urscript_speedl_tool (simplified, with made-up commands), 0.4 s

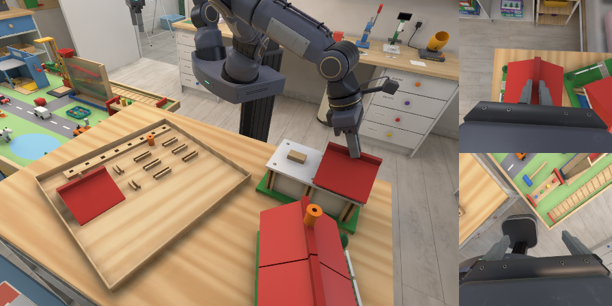R -399 295 1213, 0 100 0, -49 0 87, 110. L 328 375 469, 41 88 -24, -50 0 -87, 14. Base. Camera 1345, 3 65 76, 100 -4 0

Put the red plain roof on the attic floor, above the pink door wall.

right: speedl(in_tool([0.000, 0.000, 0.000, 0.00, 0.00, 0.00]), a=5)
right: rq_move(0)
left: speedl(in_tool([-0.016, -0.001, 0.029, 0.00, 0.00, 0.00]), a=5)
left: rq_move(255)
set_base([0.000, 0.000, 0.000])
